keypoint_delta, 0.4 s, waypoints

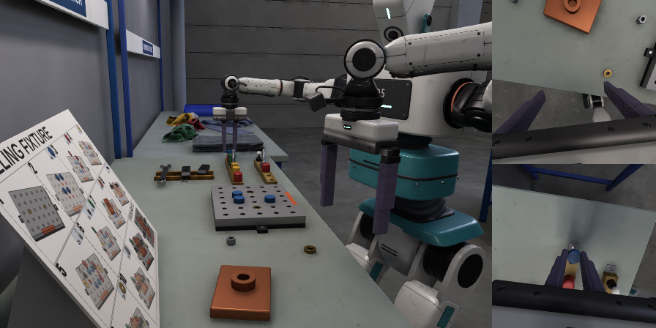R -61 317 1487, 0 100 0, 99 0 13, 27. L 190 244 631, 0 100 0, -43 0 90, 128. Base. Camera 372, 0 25 97, 100 -2 0

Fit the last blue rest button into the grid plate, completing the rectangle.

R511427452528500504474500497 L500500500 B500500500
